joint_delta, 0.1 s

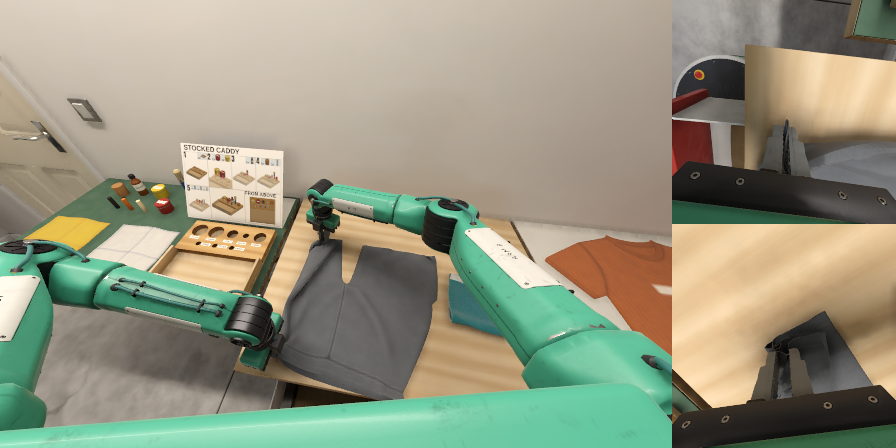R joints 74 6 -92 56 -102 78 85, 692 6 181, -1 0 -100, -54 -84 1, 14. L joints 74 41 -115 136 54 -75 -5, 316 149 177, 0 -1 -100, 96 -29 1, 4. Torso joints 677. Base. Camera 137 -4 820, 70 -4 -71, -6 -100 0

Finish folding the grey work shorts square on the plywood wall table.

R500507499511499501504495 L500500500500501500499499 B500500500
